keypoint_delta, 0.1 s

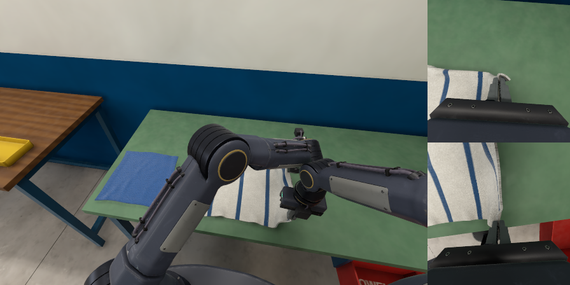R 248 587 256, 0 100 1, 97 0 -23, 4. L 291 584 463, 13 85 52, 97 -1 -23, 3. Base. Camera 1500, 0 71 70, 100 0 0

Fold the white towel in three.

R458476509495501501504501499 L457476509495501501503501499 B500500500
